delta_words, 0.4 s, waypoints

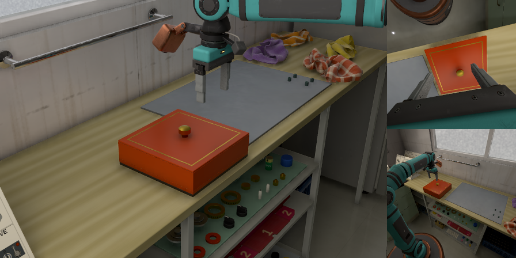R 51 486 1147, 0 100 0, -60 0 -80, 90. Base. Camera 1507, 0 46 89, 100 -1 0

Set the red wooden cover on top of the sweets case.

R right 12 up 2 near 5 tipaway 0 B500500500
